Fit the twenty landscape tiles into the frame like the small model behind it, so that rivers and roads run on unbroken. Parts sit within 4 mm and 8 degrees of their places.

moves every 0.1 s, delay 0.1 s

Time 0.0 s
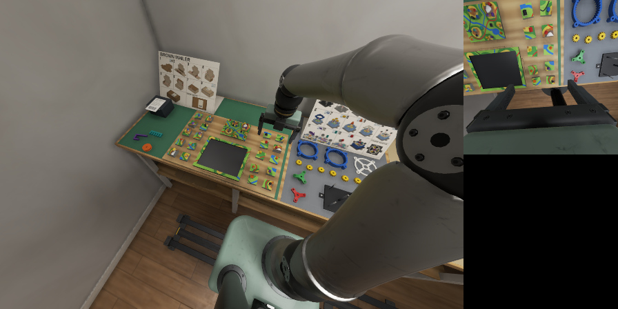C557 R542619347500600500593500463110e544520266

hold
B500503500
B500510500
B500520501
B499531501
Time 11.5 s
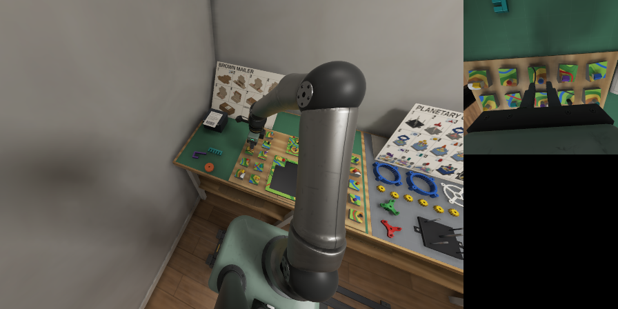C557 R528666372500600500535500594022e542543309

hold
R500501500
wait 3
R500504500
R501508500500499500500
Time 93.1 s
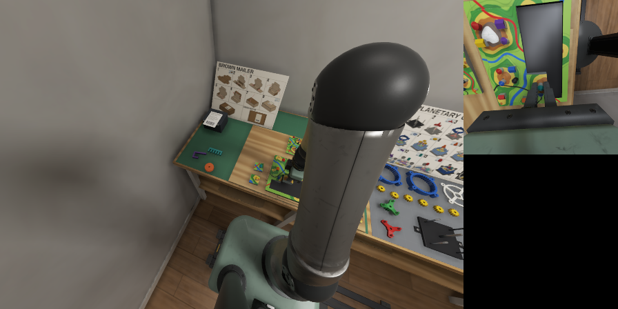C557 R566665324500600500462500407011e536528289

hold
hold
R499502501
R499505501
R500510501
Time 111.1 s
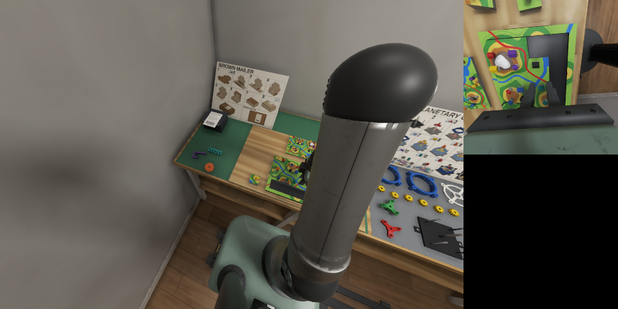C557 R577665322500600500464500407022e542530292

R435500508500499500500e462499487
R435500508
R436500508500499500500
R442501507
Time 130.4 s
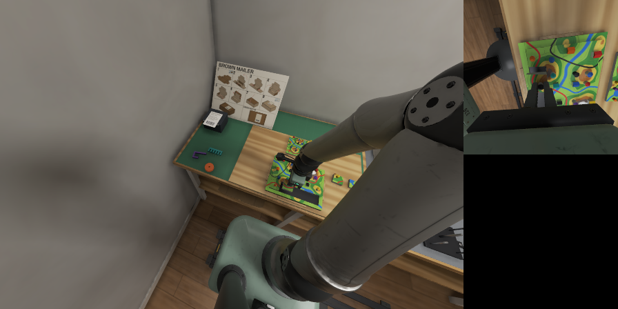C557 R564662318501600500538500592011e556523276

R499505500
R500502500500500500500
R501501500
hold
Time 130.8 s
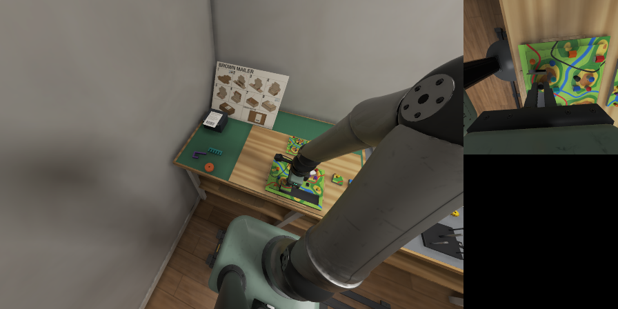C557 R564664318500600500538500593011e556524278

hold
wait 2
R500503500
R500506499
R500510499
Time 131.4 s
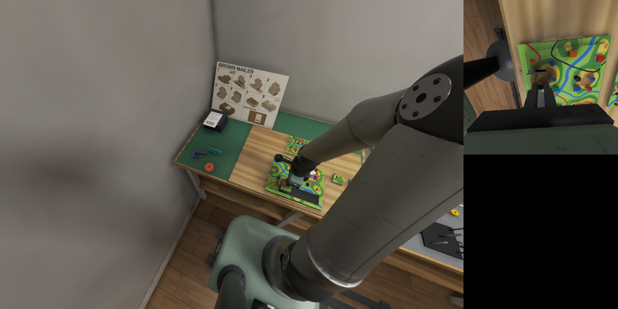C557 R564665318500600500538500593011e557525279

R500512500
R500510502
R500507502
R500506501
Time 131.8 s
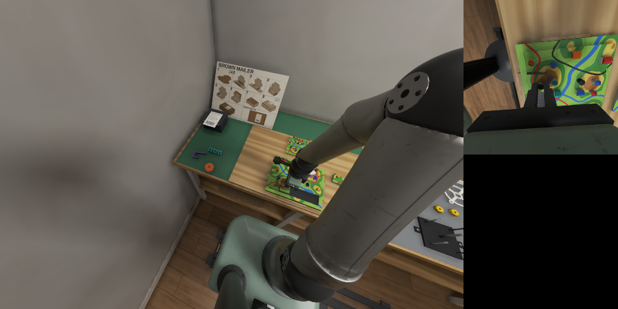C557 R564669318500600500538500593011e558527284

R499506501
R499504501
R499503501
hold
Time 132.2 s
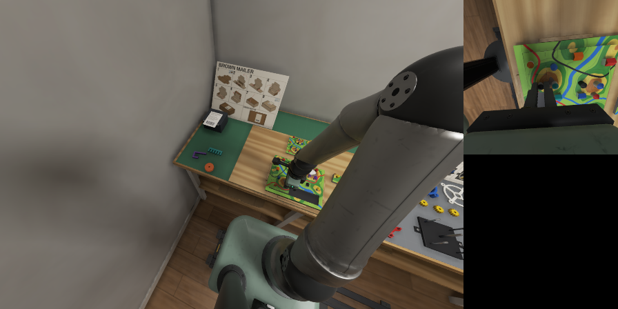C557 R563672319500600500538500593011e558528287

hold
hold
R500500500500500500510
R500500500500500500509
hold
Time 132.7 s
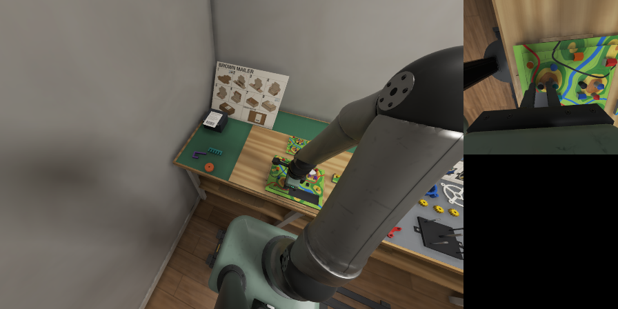C557 R563672319500600500538500593021e558528287

hold
R500496500
R500488500
R502484500
R506485501
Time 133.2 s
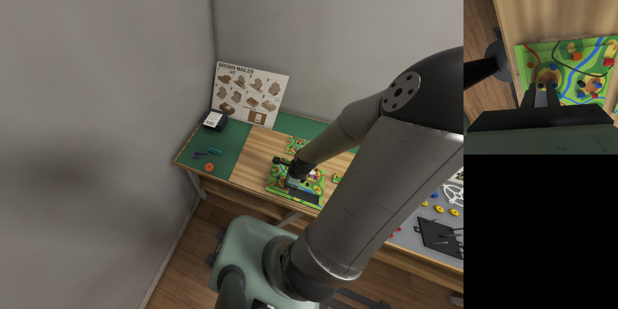C557 R563669319500600500538500593020e558527285

R520490504500501500500
R540496508500502500500e515502500
R556499511500503500500
R563500511500503500500
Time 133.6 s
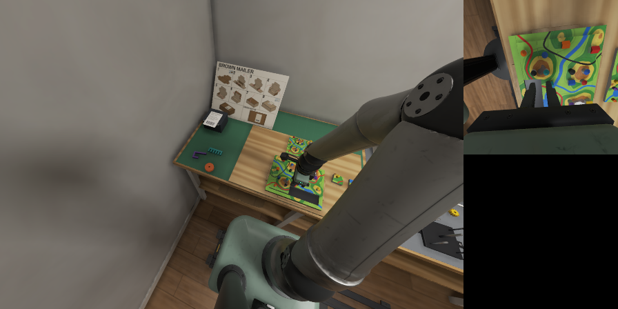C557 R573665321500600500539500592020e561526281

R565500512500503500500
R565500512500503500500
R564500512500503499500
R563500512501503499500
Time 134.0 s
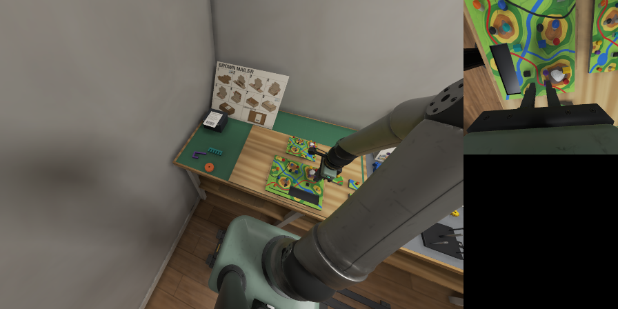C557 R601665326499600500543501590020e575531283

R557501511501503499500
R547504508500503500500
R531505506
R515506503
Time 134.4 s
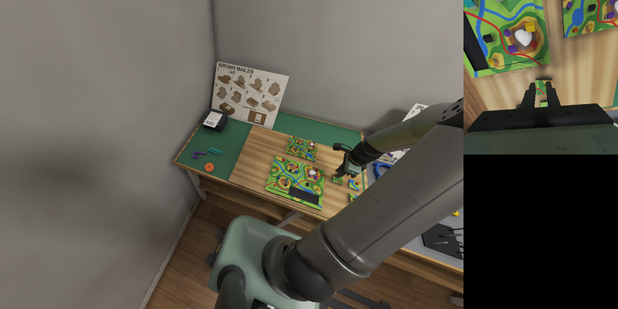C557 R626666330499600500547500588020e588538286

R504504501
R500503501
hold
hold
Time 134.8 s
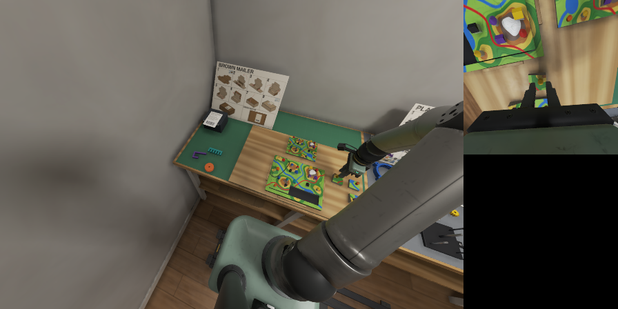C557 R630668331499600500548500588020e590540287

hold
hold
R500504499
R500508499
R501511499
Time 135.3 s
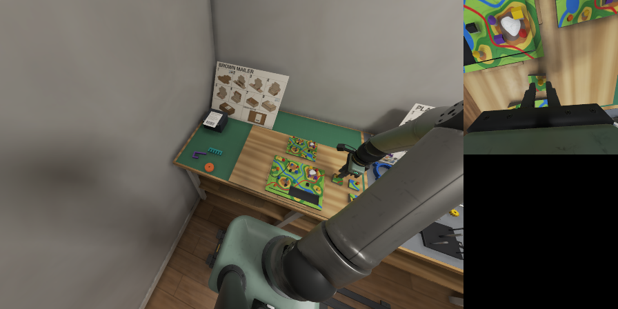C557 R630669331500600500548500588020e591541287

R500511499
R500510499
R500507500
R500503500
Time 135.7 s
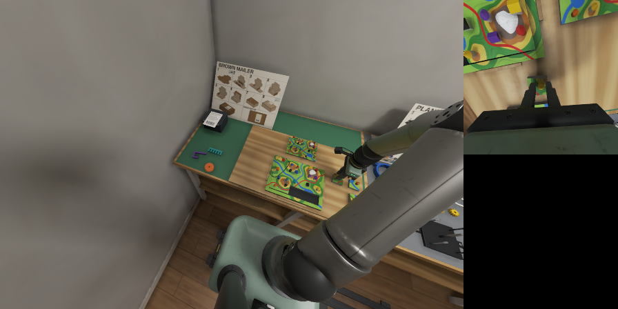C557 R630673331500600500548500588020e593543289

R500501500
hold
hold
R500500500500500500479
hold
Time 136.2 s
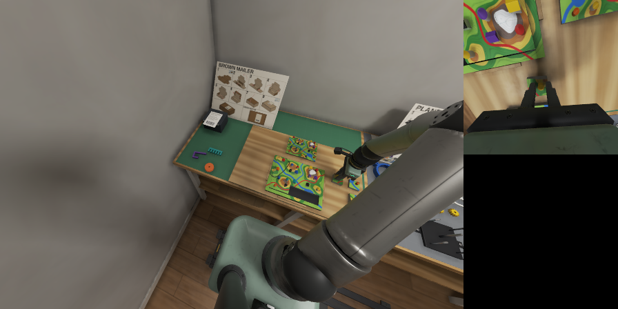C557 R630674331500600500548500588020e593544289

hold
hold
R500498500500501500500
R498491499500504500500
R494482498500509499500
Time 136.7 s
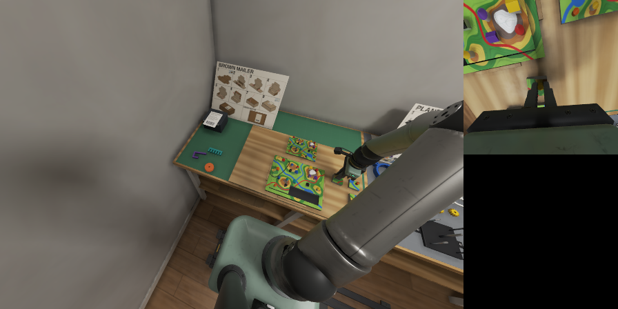C557 R630674331500600500548500588011e593543289

R484474494500524499500
R475471491500539500500e463476493
R469477488500547501500e462479495
R467487488500550501500
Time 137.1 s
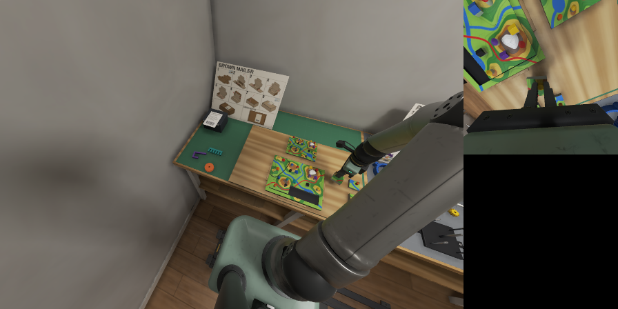C557 R623663328501600500576499565011e582535286

R468495488499551500500
R468498488499552500500
R468499488500552500500
R467500487500552500500
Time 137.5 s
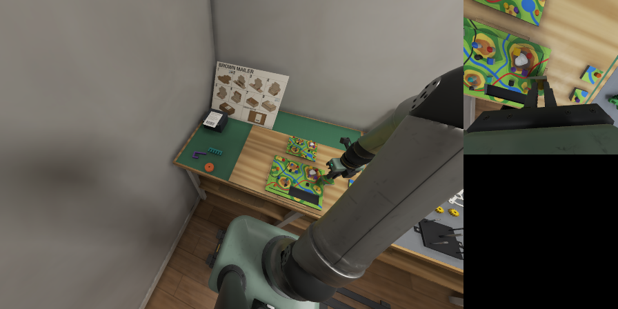C557 R609660323500600500600500493011e568530285

R467500487500551500500
R467500487500551501500
R468499487500552501500
R468499488500552500500
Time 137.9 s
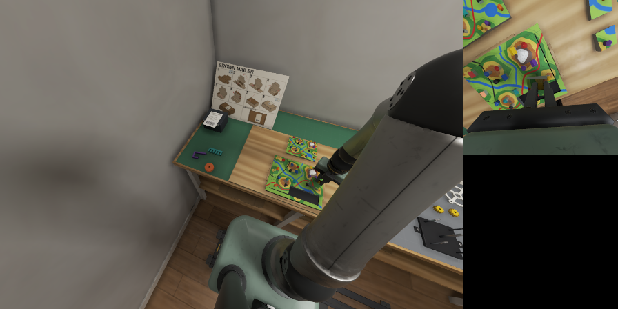C557 R594660317500600500566500425011e557526283

R468500488500551500500
R469502488500550500500
R474509490500542500500
R480515493500531501500
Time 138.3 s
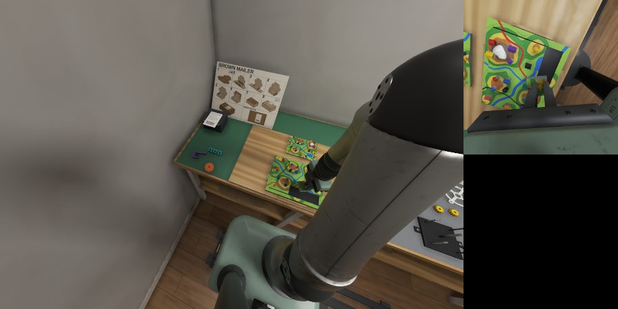C557 R580660312500600500493500400011e547524279

R489514496500518501500
R496510498500508500500
R499506499
R499503500
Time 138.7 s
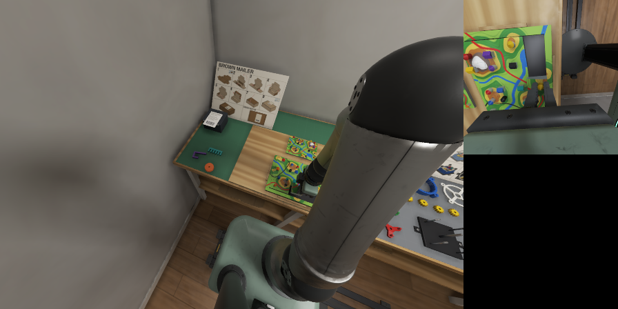C557 R575665310500600500463500407011e545525283

R500501500
R500501500
hold
hold
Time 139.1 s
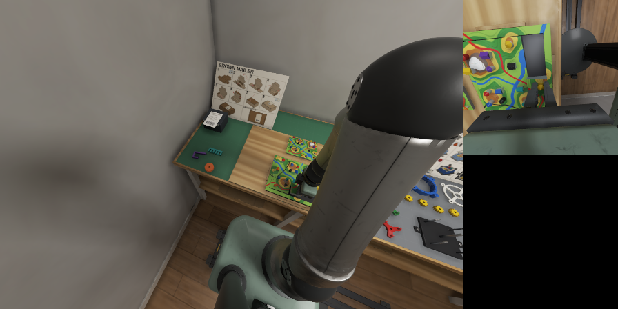C557 R574666310500600500462500407011e545526284

hold
R500502500
R500504500
R500507500500501500500
R500509500e501506511
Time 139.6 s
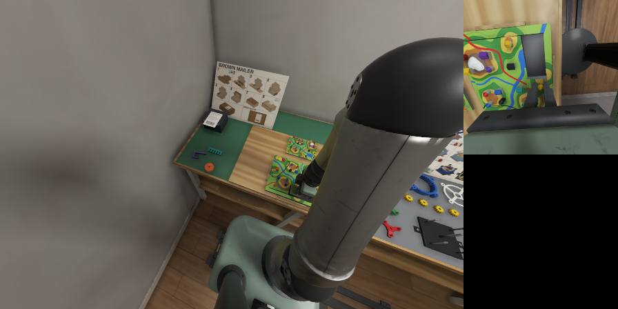C557 R574667310500600500463500407011e545526285

R500508501
R500506502
R499505502
R498505501
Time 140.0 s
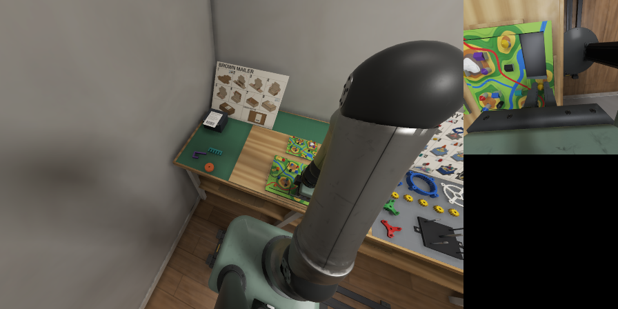C557 R574671310500600500462500408011e546528289

R498504501
R499503501
R500502500
R500501500
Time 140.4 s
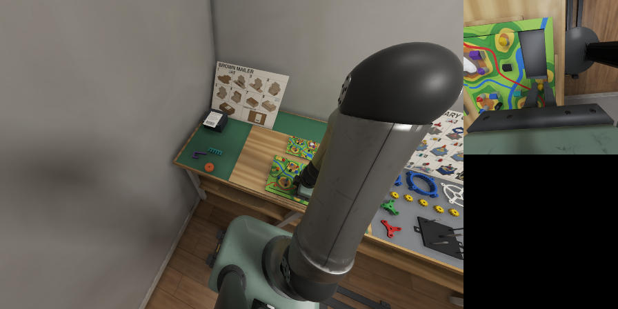C557 R574673310500600500462500408011e547529291

hold
hold
R500500500500500500510
hold
hold
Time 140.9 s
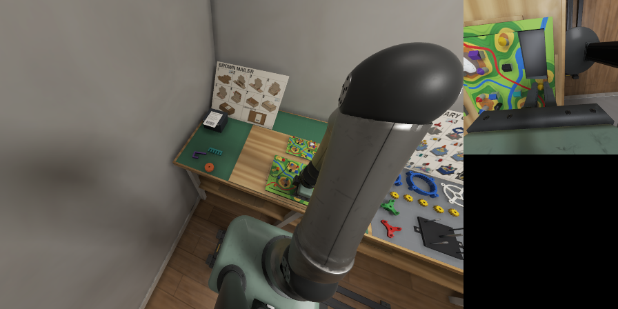C557 R574673310500600500462500408021e547530291

hold
R500496500
R500488500
R504484499
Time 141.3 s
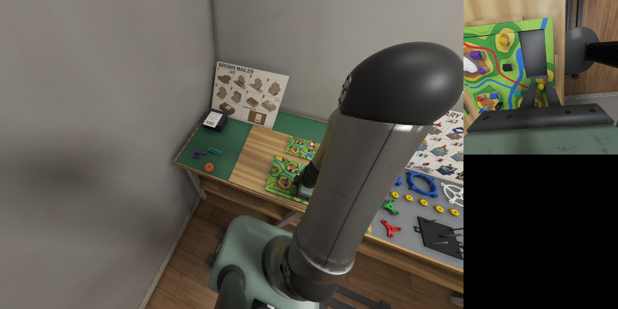C557 R574671310500600500462500408021e547529291

R513485498
R530489497
R548495495
R560499493
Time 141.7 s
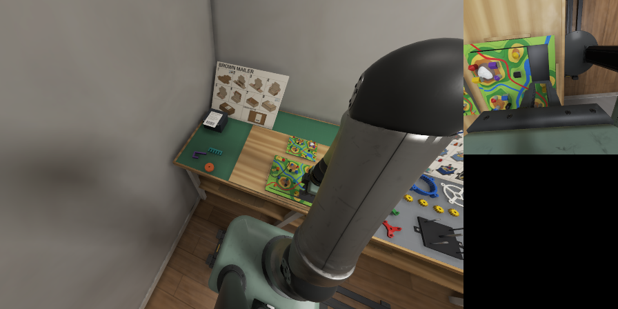C557 R583666309500600500462500408021e547527286

R564500493
R564500493
R564500493
R563500492
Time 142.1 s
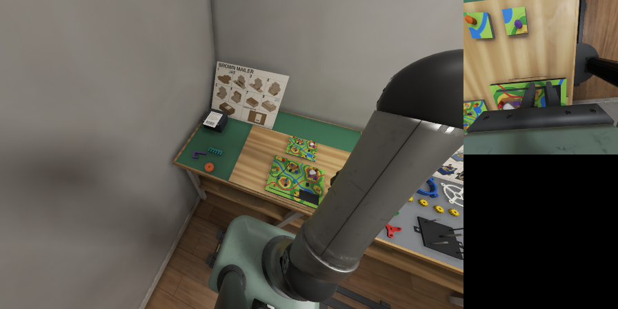C557 R611666306500600500462500408021e561531290

R561500493
R550501494
R534503496
R519504498
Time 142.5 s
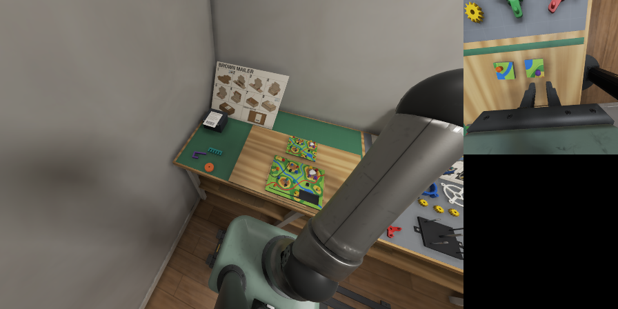C557 R635666303500600500462500408021e576537294

R508505499
R501505500
hold
R500501500
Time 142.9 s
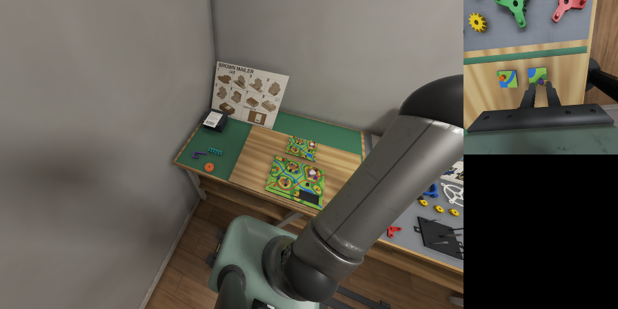C557 R638668303500600500462500408021e580540295

hold
hold
hold
R500504500
R499507500
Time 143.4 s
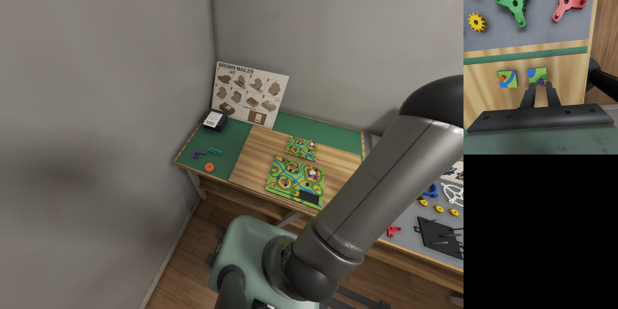C557 R638668303500600500462500408021e580540295

R499510500
R500511499
R500510499
R500507500
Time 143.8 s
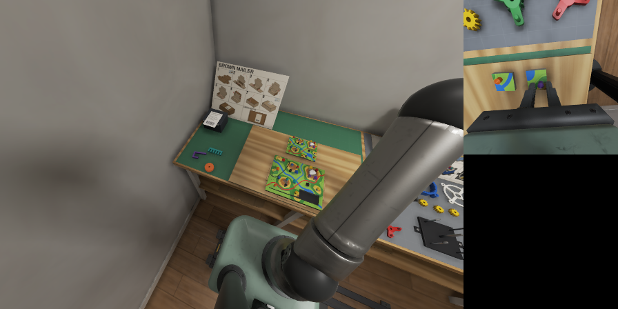C557 R638673302500600500462500408021e583542296

hold
hold
hold
R500500500500499500478
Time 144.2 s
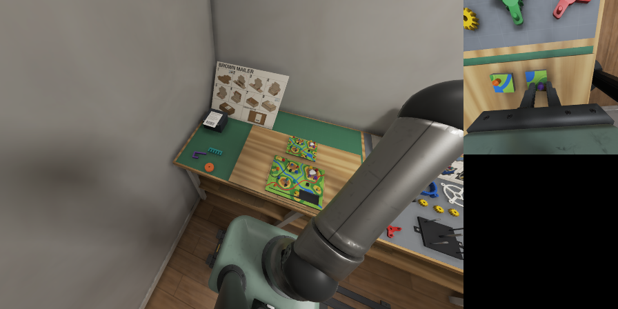C557 R638674302500600500462500408021e584543297

hold
hold
hold
R500495500
R500487500
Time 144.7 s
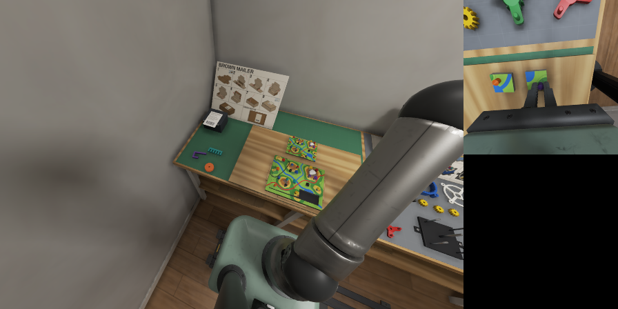C557 R638674302500600500463500407011e584543297

R495478501
R486471501
R470473502
R451482504
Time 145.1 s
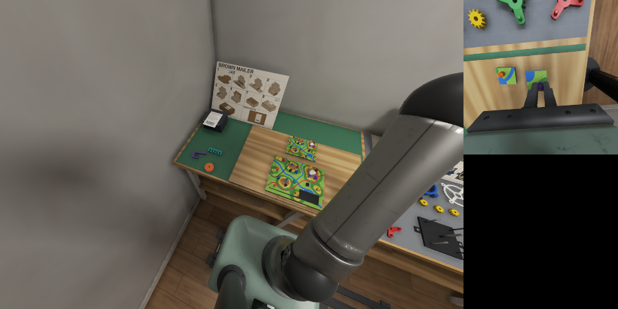C557 R635665303500600500463500407011e577537293

R438491505
R434496505
R434499505
R435500506e465488484
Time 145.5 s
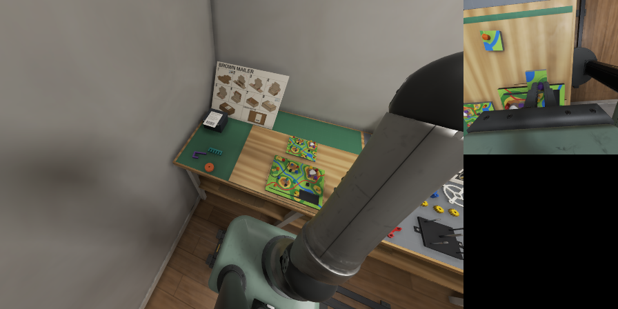C557 R611660305501600500463500407011e560528286

R441504505
R452511503
R468514502
R485511501
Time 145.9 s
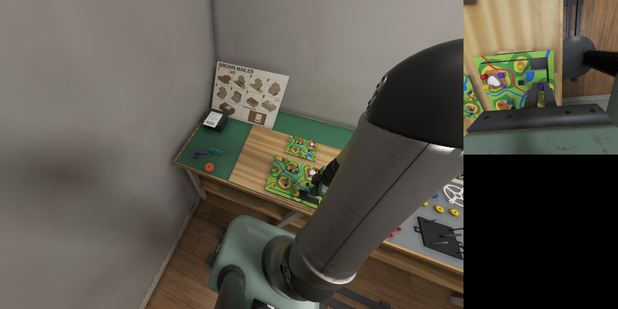C557 R585662307501600500463500407011e548525281

R495507501
R499505501
hold
R501501500
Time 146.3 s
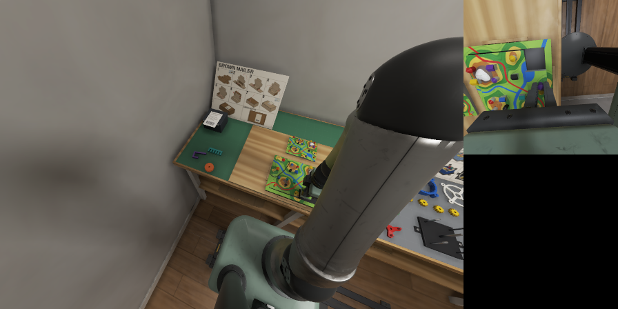C557 R581666307500600500462500407011e548526284

hold
hold
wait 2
R500503500
R500505499
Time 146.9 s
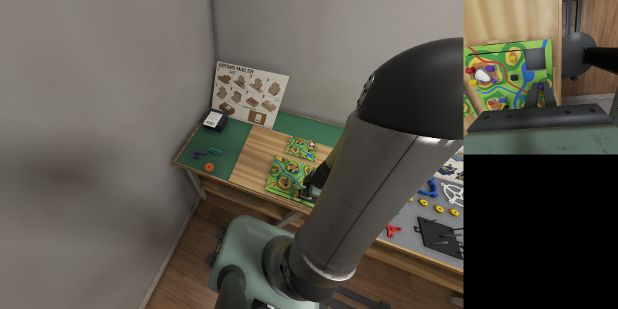C557 R581666307500600500463500407011e548526284

R500508499
R499510499
R500509501
R500506502
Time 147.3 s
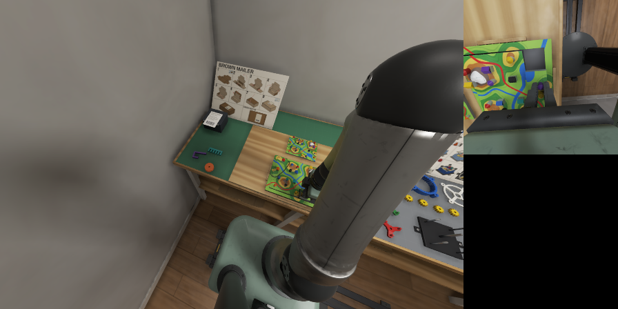C557 R581669307500600500463500407011e551528287

R499505502
R498505501
R499505501
R499503500
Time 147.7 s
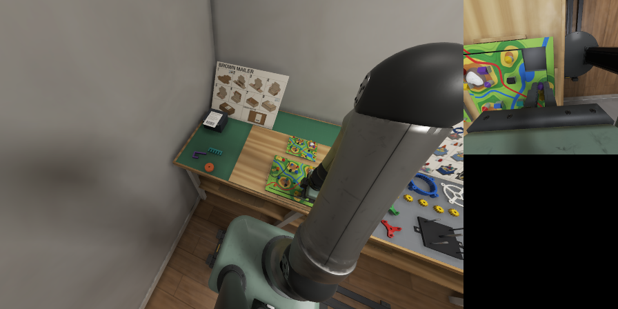C557 R580672307500600500463500407011e552529290

R499501500
hold
hold
R500501500500500500510
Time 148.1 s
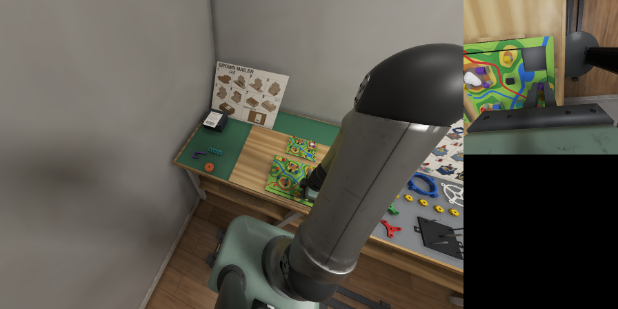C557 R580673307500600500463500407011e553530291

hold
hold
hold
R500495500
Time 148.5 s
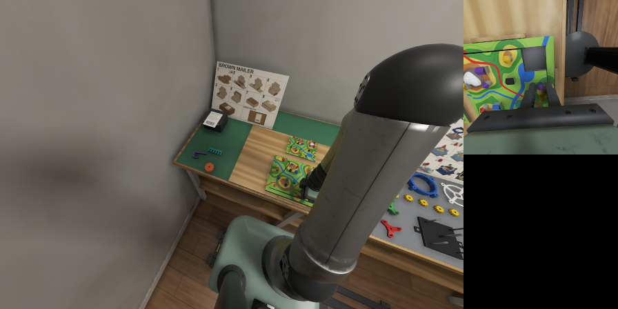C557 R580673307500600500463500407021e553530291

R500487500
R504484501500497501500
R513485503500492500500
R530489507500482500500
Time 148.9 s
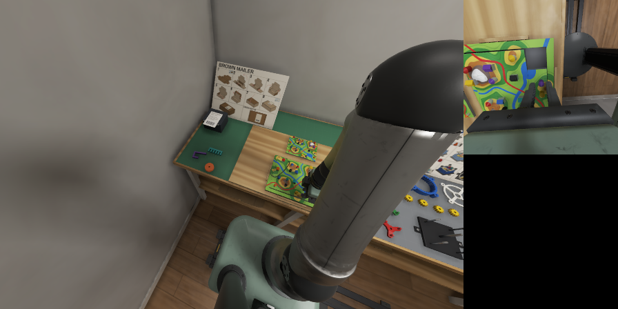C557 R582668308500600500466500406021e550527287

R548495511500470500500
R561499513500463500500
R564500513500461500500
R565500513500461500500
